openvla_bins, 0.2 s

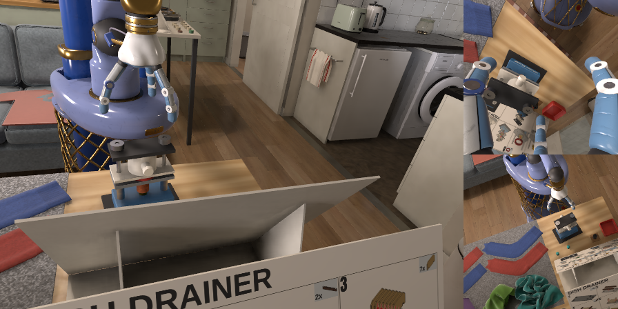R -189 -108 679, -12 85 51, 87 -15 47, 142, tips 0 -79 147, 69 40 147, -69 40 147. Base. Camera 1285, 12 -85 -52

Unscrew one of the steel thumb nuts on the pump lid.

133 129 113 118 198 170 219 128 133 128 123 125 128 133 125 128 128 128 128
